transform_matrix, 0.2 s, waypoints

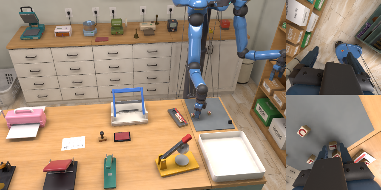R 494 -415 37, 0 0 -100, 63 -78 0, 42. L 451 395 101, 0 0 -100, 0 -100 0, 94. Base. Camera 1580 -1398 1266, -72 36 -60, 44 90 0
right matrix: 0.779 0.627 -0.001 0.494 0.627 -0.779 -0.004 -0.415 -0.003 0.002 -1.000 0.037; gripper: 0.042
left matrix: 1.000 0.000 0.000 0.451 0.000 -1.000 0.000 0.395 0.000 0.000 -1.000 0.101; gripper: 0.094
base: 0.000 0.000 0.000

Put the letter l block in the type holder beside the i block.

right matrix: 0.779 0.627 0.001 0.494 0.627 -0.779 -0.005 -0.415 -0.003 0.004 -1.000 0.035
left matrix: 1.000 0.000 -0.001 0.451 0.000 -1.000 0.000 0.395 -0.001 0.000 -1.000 0.101
